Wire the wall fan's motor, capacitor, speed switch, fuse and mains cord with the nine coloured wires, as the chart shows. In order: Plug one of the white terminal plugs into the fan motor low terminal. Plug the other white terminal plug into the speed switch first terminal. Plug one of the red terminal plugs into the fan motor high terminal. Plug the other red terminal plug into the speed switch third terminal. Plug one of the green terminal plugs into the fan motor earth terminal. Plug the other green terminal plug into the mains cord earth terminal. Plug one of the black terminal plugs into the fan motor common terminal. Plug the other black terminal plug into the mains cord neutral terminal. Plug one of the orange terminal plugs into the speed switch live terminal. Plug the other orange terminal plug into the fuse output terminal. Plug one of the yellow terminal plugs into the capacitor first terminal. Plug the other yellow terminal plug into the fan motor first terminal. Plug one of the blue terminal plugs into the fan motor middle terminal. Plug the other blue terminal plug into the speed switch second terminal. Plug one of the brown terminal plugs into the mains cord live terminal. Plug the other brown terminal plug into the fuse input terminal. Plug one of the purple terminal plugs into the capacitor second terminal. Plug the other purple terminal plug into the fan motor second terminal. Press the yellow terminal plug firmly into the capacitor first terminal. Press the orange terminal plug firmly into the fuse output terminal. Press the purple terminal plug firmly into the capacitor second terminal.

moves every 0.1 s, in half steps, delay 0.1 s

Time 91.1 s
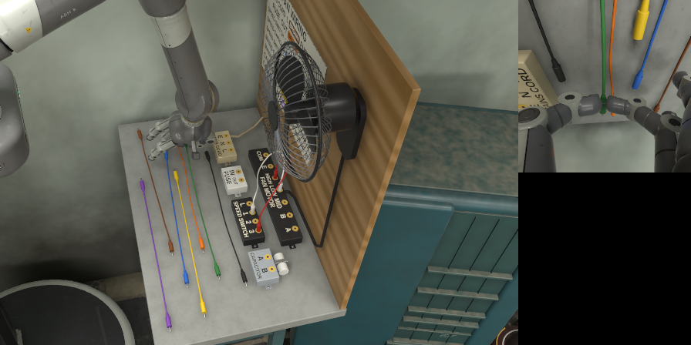C547 R461789550485592536403492479003t500485658i530594676m500511660r470595676e441632511

R511472509512484481500
R524452496511480473500t500508495i500501500m500488493
R535436489509478467500t500509494m500486491
R542438486503480466500t500511493m500483490
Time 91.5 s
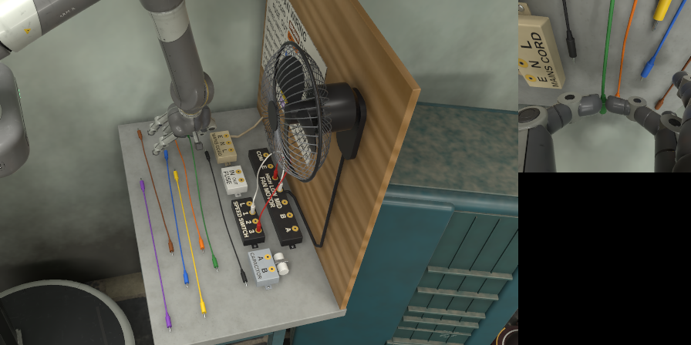C547 R465780552495591542406510467003t500485658i530595676m500511660r470595676e443623499

R548450482495482467500t500513492m500480487e489456471
R552464485489484467500t500514491m500478486e468464517
R554476485487486467500t500515490m500477484e453474554
R560484484481488468500e445486573
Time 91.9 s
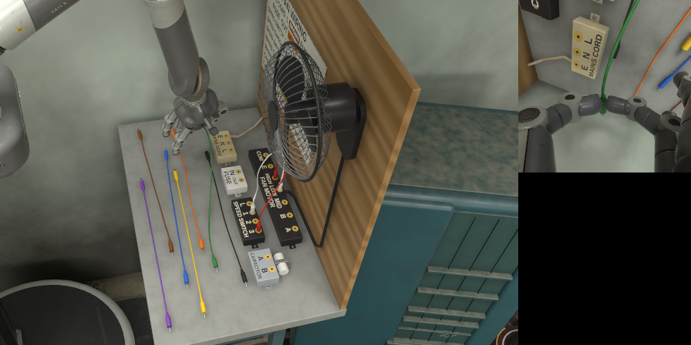C547 R476770548513592538417531454003t500485658i530595676m500511660r470595676e438615501

R566488482477488468500e438500586
R570490483473488467500e430512598
R572492485467490465500e424528603
R574492485461488464500e424542603
